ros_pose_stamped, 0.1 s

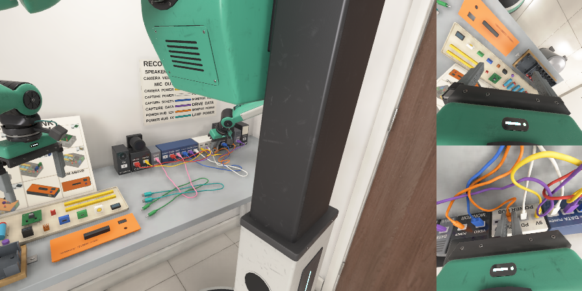R 544 -431 50, 49 -7 -87, 15 99 0, 10. L 367 342 212, 0 0 -100, -41 91 0, 110. Base. Camera -291 397 548, 64 -66 -39, -70 -71 5
right_pose: {position: {x: 0.5439, y: -0.4314, z: 0.0499}, orientation: {x: 0.074, y: 0.964, z: -0.018, w: 0.253}}
right_gripper: {position: 0.0099}
left_pose: {position: {x: 0.3669, y: 0.3416, z: 0.2123}, orientation: {x: -0.208, y: 0.978, z: 0.001, w: 0.002}}
left_gripper: {position: 0.1100}
base: {forward: 0.0000, left: 0.0000, turn_left: 0.000}

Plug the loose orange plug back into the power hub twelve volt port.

right_pose: {position: {x: 0.5548, y: -0.4343, z: 0.0502}, orientation: {x: 0.075, y: 0.963, z: -0.019, w: 0.257}}
right_gripper: {position: 0.0000}
left_pose: {position: {x: 0.3674, y: 0.3416, z: 0.2121}, orientation: {x: -0.208, y: 0.978, z: 0.001, w: 0.001}}
base: {forward: 0.0002, left: 0.0000, turn_left: 0.000}
